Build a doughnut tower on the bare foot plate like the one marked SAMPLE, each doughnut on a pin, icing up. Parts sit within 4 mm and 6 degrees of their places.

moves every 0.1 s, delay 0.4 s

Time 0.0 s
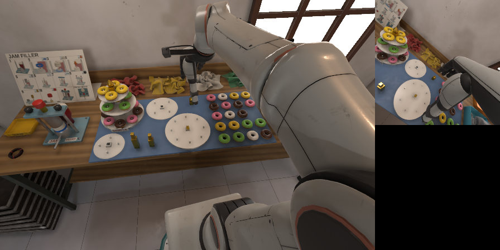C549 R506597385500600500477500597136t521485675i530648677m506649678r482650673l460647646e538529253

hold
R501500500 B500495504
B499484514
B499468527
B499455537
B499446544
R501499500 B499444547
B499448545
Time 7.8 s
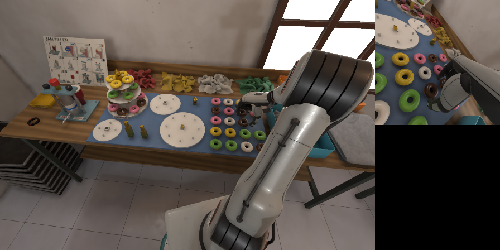C549 R581663404500600500441500581044t522521677i521611678m509562606r486557594l470556584e559541308

Rt500503499i500495499m500500496r500501496l500500497
Rt500504499i500495499m500500495r500500496l500500496
Ri500496500m500500495r500500496
Rm500500496r500501497l500501497
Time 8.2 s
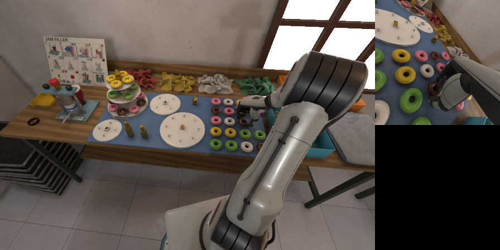C549 R580668404500600500441500581035t522527677i521604678m509562605r486557594l470556584e561542311

R500497500r499501497
R500491500
R498483499
R488475497500499500500
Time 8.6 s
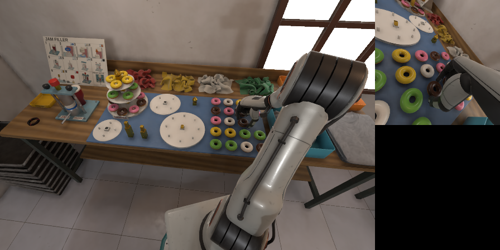C549 R580668404500600500441500581033t521528676i521602678m509562599r486557588l470556580e561542311

R475471494500497500500
R461475492500495500500
R452484490499494500500t501504500i501496500m500500499r500501499l501500499
R447490489499493500500
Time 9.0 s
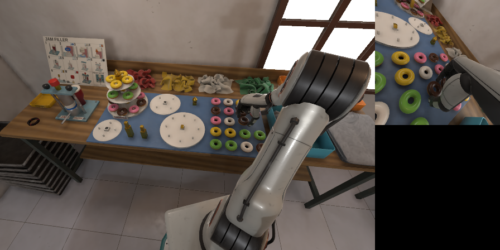C549 R580664404500600500441500581032t521528676i521601678m509562598r486558587l469557579e560541309

R446492489500492500500
R446494488500493501500t500503500i500497499
R447496488500493501500t500502500m500500501r500500501l501500501
R449498489500493501500i499498500m500500502r500500502l501499502
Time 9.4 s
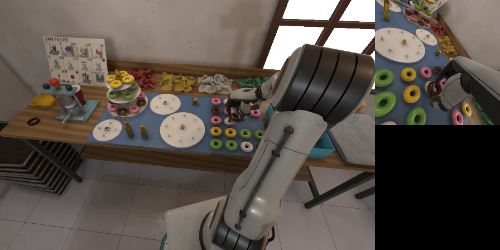C549 R559654400501600500434501575031t522529677i522601678m509562597r486558586l470557578e549534300

R452499490499494501500t500502500m500500503r500500503
R458501492499495501500t500501500i500499500m500500503l500499502
R466503493500496502500m500500503r500499502l500500502
R476505494r500499502
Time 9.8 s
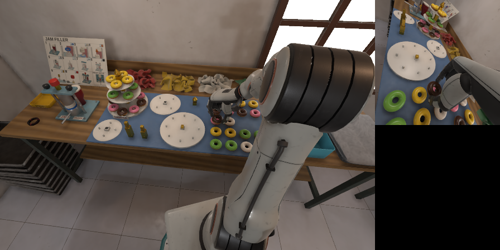C549 R536652395501600500426501567031t522528677i521601678m509562598r486558587l470557579e541531294

R483506496500499501500m500500502l501500501
R491505498r500500501l501500501
R496504499r500500501
Rm500501501l500500501
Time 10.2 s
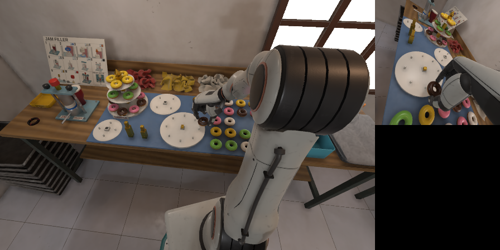C549 R522654392501600500422501563032t522528677i521601678m509561601r486558590l470556581e538531292

hold
R501499499
hold
Rr500500501
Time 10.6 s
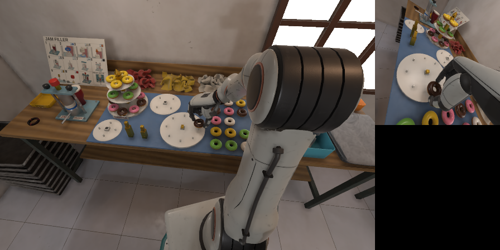C549 R518656392501600499422501563031t522528677i521601678m509561602r486557591l470556582e537531293

hold
Rm500500501
R501500499
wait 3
R500505500
R500512500501500499500
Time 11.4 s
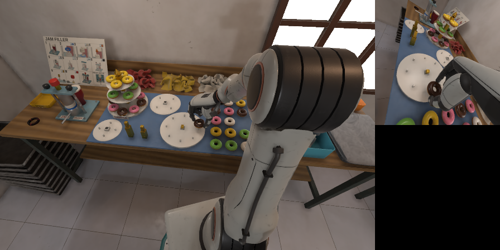C549 R518656392500600500422501562032t522528677i521601678m509562603r486557592l470556583e537531293

R500516500
R500515499
R501513499
R501510499
R500506499
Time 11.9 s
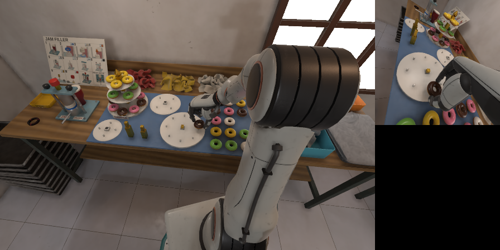C549 R518660392501600500422501562032t522528677i521601678m509562603r486557592l470556583e538532296

R500504499
hold
hold
hold
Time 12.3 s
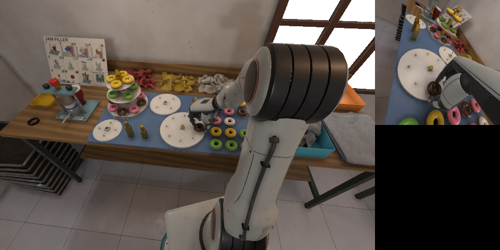C549 R518665392501600500422501562032t522528677i521601678m509562603r486557592l470556583e538532298

Ri500499500
Rt500501500i500499500
Rt500499500i500501500
Rt500498500i500502500
Rt500497500i500503500
Rt500496500i500503500
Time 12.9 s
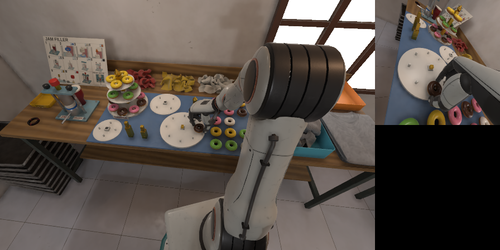C549 R518666392501600500422501562032t522528677i521601678m509562603r486557592l470556583e538533299

Rt500492500i500509500m500500501r500500501l500500501
Rt500488500i500513500
Rt500489500i500513500
Rt500494500m500500501r500500501l501500501
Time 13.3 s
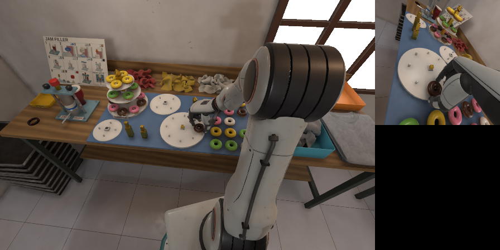C549 R518666392501600500422501562036t521525677i522604678m509562604r486557592l470556583e538533299

hold
hold
R500495500
R500488500
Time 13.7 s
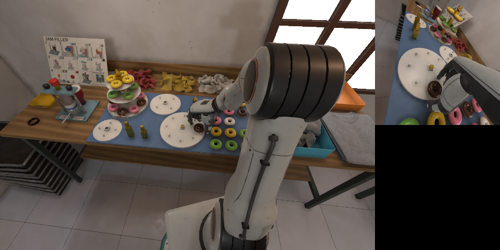C549 R518666392501600500422501562055t521514677i521618679m509562605r486557593l469556584e538533299

R501480500500499500500
R502475500500497501500
R502479501499497501500
R502491501499498501500
hold
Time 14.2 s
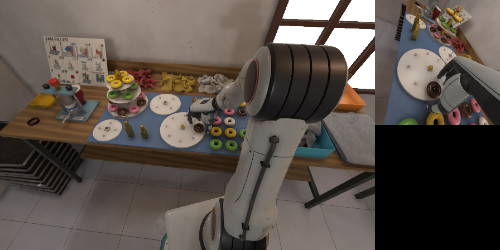C549 R518664392501600500422500563057t521513677i521620679m509562605r486557594l470556585e538532298

R501501500
hold
hold
hold
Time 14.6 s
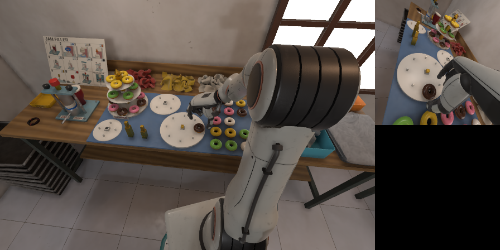C549 R519656392500600500420500560057t521513677i521620679m509562605r486557594l470556585e538531295

R500508499t500506500i500496500
R499517499t500512500i500491500
R499520499t500512500i500489500
R500517499t500510500i500489500
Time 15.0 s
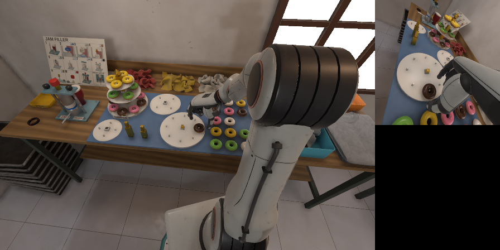C549 R519656393500600500420500560057t521513677i521620679m509562605r486557594l470556585e538531295

R501512498t500500499i500497499
R500507499t500503499i500495499m500500497r500500497l500500497
R500502499t500503499i500496499m500499495r500500496l500500496
Rt500501500i500499500m499500501r500500501l500500501
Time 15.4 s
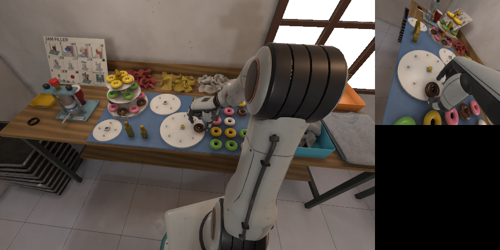C549 R518664392500600499420500559038t521526677i521608679m509562605r486557594l470556585e539533300

hold
Rt500502500i500498500m500501501r500500501l500500501
Rt500503500m500500496r500501496l500500497
Ri500497500m500500495r500500496
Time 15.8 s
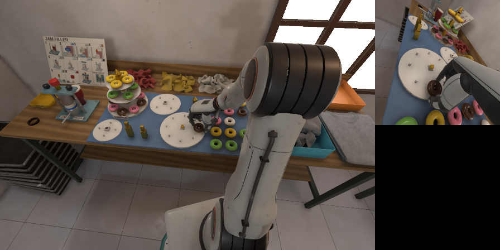C549 R519666392500600500420500559034t521528676i522604678m509561602r486557591l470556582e539533301

R500499499t500503500i500497500m500500496r500500496l501501496
R499498498m500500497r499501497
R499499498t500503500i500496500r499501497
Rm500500498l500500499
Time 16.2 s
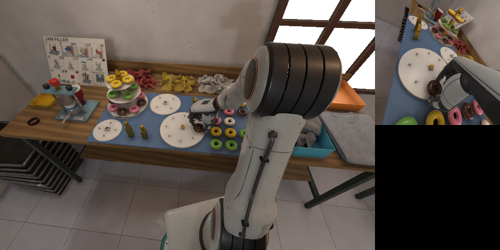C549 R519666392500600500420500560033t521528676i522604678m509562601r486558590l469556582e539533301

R500500499t500504500
Ri500496499
hold
hold
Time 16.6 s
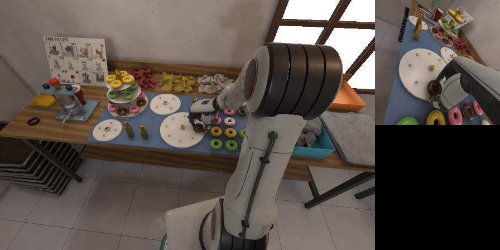C549 R518666392500600500420500560032t521529677i521603678m509562598r486558587l470557579e539533301

Rt500502500i500498500
Rt500499500i500501500
hold
Rt500498500i500502500
Rt500497500i500503500
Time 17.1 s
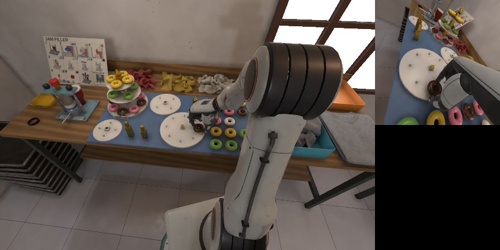C549 R518666392500600500420500560031t521529677i521602678m509562597r486558586l469557578e539533301

Rt500497500i500503500
Rt500492500i500508500m500500503r500500503l500500502
Rt500488500i500513500m500500506
Rt501489500i500512500m500500506r500500503l500500502
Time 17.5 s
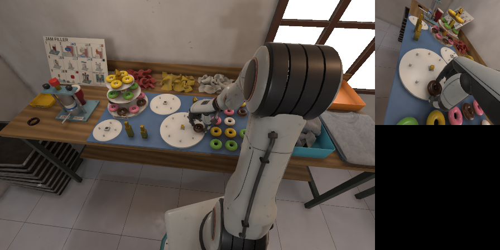C549 R518666392500600500420500559034t521528677i521604678m509562597r486558586l469557578e539533301

Rm500500505r500500503l501500502
Rr500500503l501500502
Rr500500503l501500502
Rr500499502l500499502
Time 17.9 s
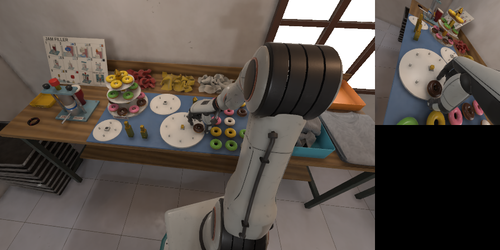C549 R518666392500600500420500559053t521515677i521618678m509562602r486558589l469557581e539533301

hold
R500495499l501499501
R500488499
R505481503
R514475510500502500500
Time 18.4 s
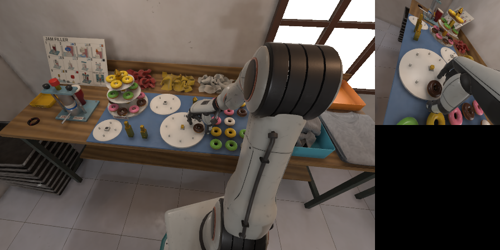C549 R518666392500600500420500559057t521513677i521620678m509562605r486557593l469556583e539533301

R525477518500504500500
R535483526500506500500
R541492530500508500500
R542497531500509500500
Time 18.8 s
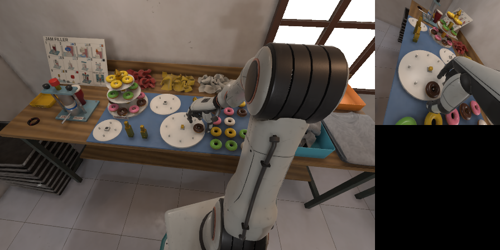C549 R520660393500600500420500560057t522513677i521620678m509562605r486557594l470555584e539532297

R542499530500509500500
R543500530500510499500
R542502530501509499500
R541505530501508499500
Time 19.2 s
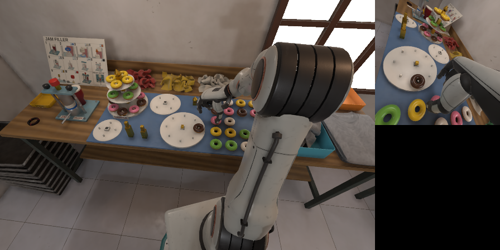C549 R535654405499600500426500568057t522513677i521620678m509562605r486557594l470555584e544535303

R536508526501507499500
R526510519501504499500
R516509512501502499500
R507506505
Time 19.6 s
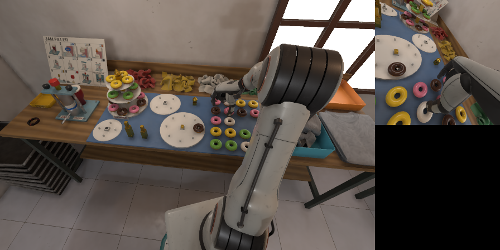C549 R554655418499600499436500577057t522513677i521620678m509562605r486557594l470555584e551541313

R502503501
hold
hold
hold
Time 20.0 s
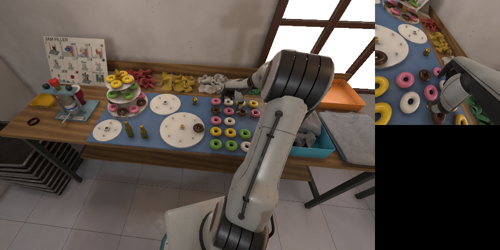C549 R564659426499600499441501580057t522513677i521620678m509562605r486557594l470555584e555546319

hold
hold
hold
R499499498
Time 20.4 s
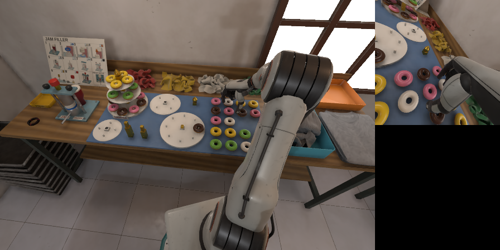C549 R564660426500600500441500580057t522513677i521620678m509562605r486557594l470555584e555546319

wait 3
R500507499t500505500i500494500
R499514499t500511500i500488500
R499518498t500511500i500488500
R500515499t500510500i500489500
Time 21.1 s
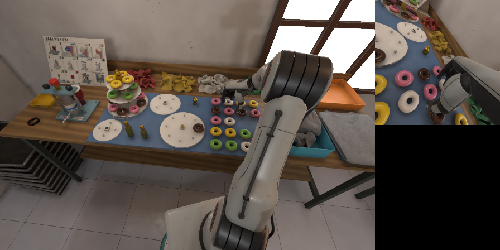C549 R564660426500600500441500580057t522513677i521620678m509562605r486557594l470555584e554545319

R500510499t500508500i500495500
R500506499t500503500i500496500
Rt500499500i500498500
Rt500500499i501496499m500500497r500501497l500501498
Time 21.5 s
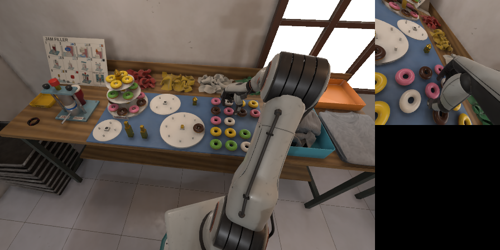C549 R564666426500600499440500580040t522524677i521607678m509562605r486557594l470555584e555548321

Rt500501499m500500496r500500496l501501497
Rt500504500i500495500m500500495r500500496l501500496
Ri499497500m500500496r500501496l500501497
R500498499i500497500l500501497
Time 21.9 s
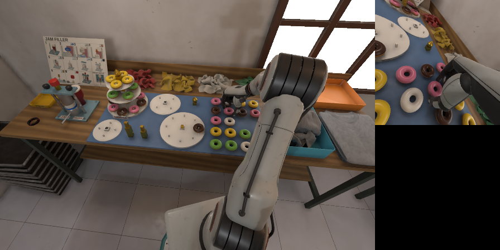C549 R564668426500600500440500580035t521526677i521604678m509562605r486557593l470555584e556548322

R500491499t500505499i500496499m500501498r500501498
R498483498
R492475492501498500500m500500499r500501499
R483473484500496500500
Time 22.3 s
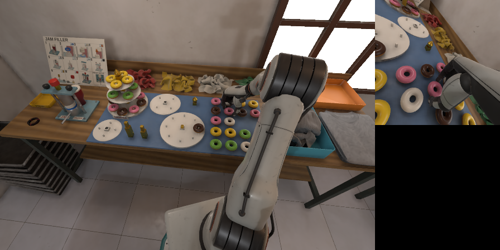C549 R564668426500600500441500580033t521527677i521602678m509562599r486558588l470557579e556548322

R472477474500493500500
R464485467500490500500
R461490464499489500500
R461492464499488500500
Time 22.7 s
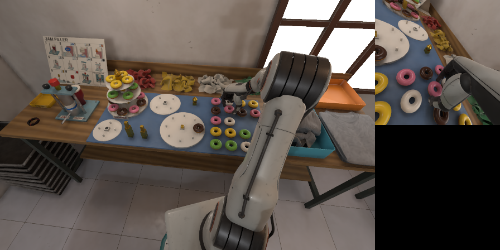C549 R562662424500600500440500580032t521528676i521601678m509562597r486558587l470557578e554545319

R460494463499486501500
R460495463499486501500
R460496464498487501500
R460498464498487500500t501503500
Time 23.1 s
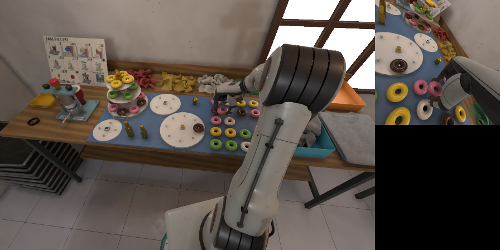C549 R549655412501600501430500571032t521529676i521601678m509562597r486559586l470557578e547537308

R463500465499489501500
R465501467499490501500
R471502473499492501500
R476504478499494501500
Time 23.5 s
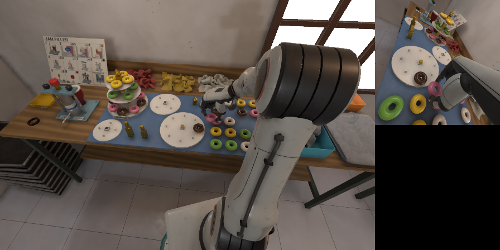C549 R529653394501600501416500554031t521529676i521600677m509562597r486559586l470557578e540531295

R482505483
R488506488499499501500
R494505493
R498504497
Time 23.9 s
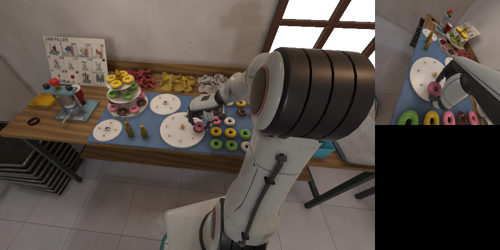C549 R515653381501600501409500542030t522530676i521600677m509562597r486559586l470557578e537529288

R499502499
hold
hold
hold
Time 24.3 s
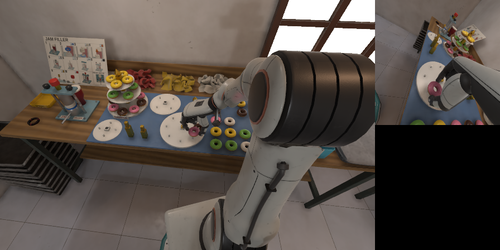C549 R511656377501600501409500541030t522530676i521600677m509562597r486559586l470557578e536529287

hold
hold
R501500500
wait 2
Rt499502500i501497500
hold
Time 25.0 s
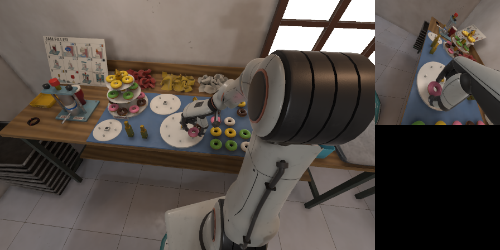C549 R510657377500600500409500541030t522530676i521600677m509562597r486559586l470557578e536529287

R500500499
R500505498501500499500i500497500
R499511498m500500501
R499513498501500499500i500498500m500500502r500499501l500499501
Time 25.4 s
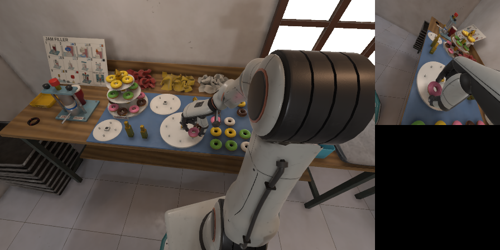C549 R510657377500600500409500541030t521529677i522600678m509562597r486559586l470557578e536529288

R500513499501500499500t501501500i500499500m500500503r500499502l501499502
R500512499m500500503r500499503l501499502
R500510499l501500502
R501507499t500501500i500499500m500500502r500500502l500500502
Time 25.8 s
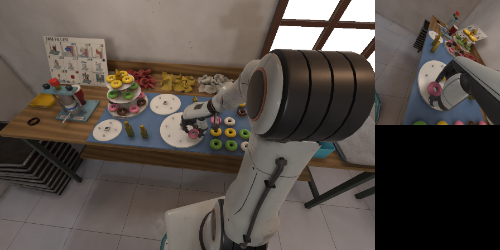C549 R510660377501600501409501541030t521529677i522600678m509562597r486559586l470557578e536530288

R501504499m500500502
Rm500500502r500500501l500500501
hold
Rr500500501
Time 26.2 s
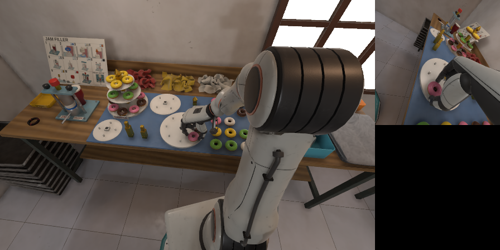C549 R510665377502600502409501540030t521529677i522600678m509562600r486557589l470556581e536530292

Rm500500501l501500501
R500500500t500501500i500499500l500500501
Rt500501500l500500499
Rt500499500i500501500m500500499r500500499l500500499
Rt500498500
Rt500497500i500502500
Rt500497500i500503500
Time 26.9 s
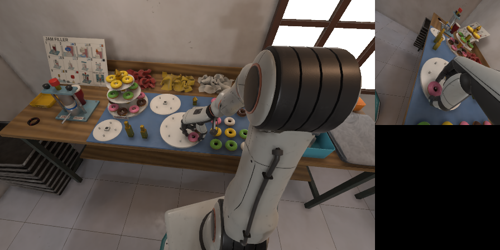C549 R510666377502600502409501541031t521529677i522601678m509561603r486558591l469556583e536531293

Rt500495500i500507500m500500501r500500501l500500501
Rt500491500i500511500m500500502r500500502l500500502
Rt500487500i499515500m500500503
Rt500491500r500500502
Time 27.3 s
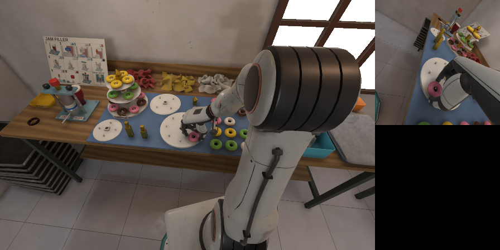C549 R510666377502600502409501541034t521527677i522602678m509561602r486557591l469556582e536531293

Rl501500501
hold
R500498499
R500491499
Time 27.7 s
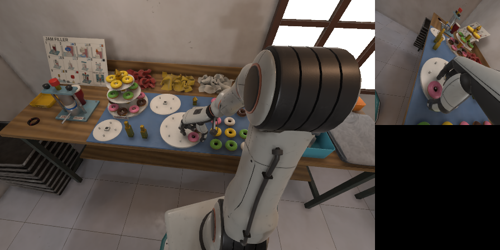C549 R510666377502600502409501541053t521515677i521617679m509561605r486557593l469556584e536531293

R502483499
R514477498500502500500
R528477495500504500500
R542482492500506501500
R551490491499508501500
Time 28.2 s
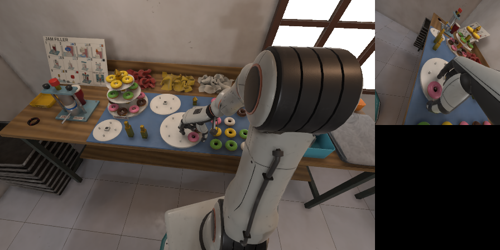C549 R510665376502600502409501541057t521513677i521620678m509561605r486557594l470556584e536530291

R555495491499510500500
R555497491498511499500
R554498491498511499500
R555500490499511499500
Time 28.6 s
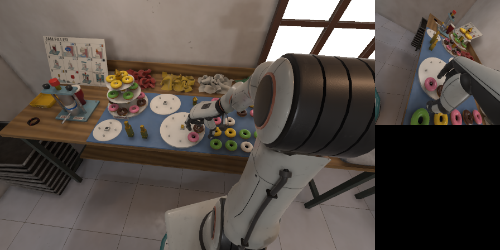C549 R521655375501600503411500545057t521513677i521620678m509561605r486557594l470556584e537528283

R556501490499512500500
R555501491499512499500
R555502491499511499500
R555504490498510499500
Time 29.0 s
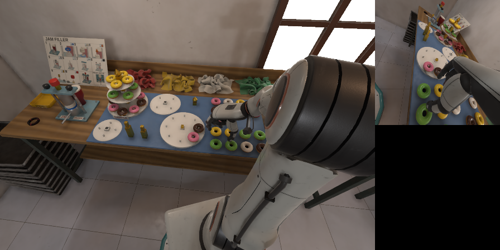C549 R548654371500600502421499561057t521513677i521620678m509561605r486557594l470556584e540528280

R555506491498509499500
R552507491499508499500
R543509492499506499500
R531509494
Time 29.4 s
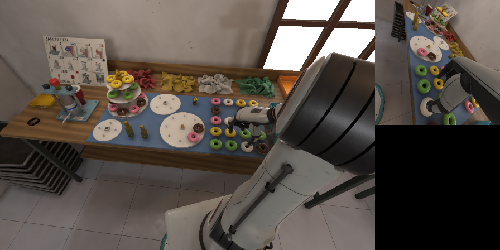C549 R571654367499600501432498573057t521513677i521620678m509561605r486557594l470556584e546529283

R518508497500501498500
R508506498500501498500
R501503499
hold
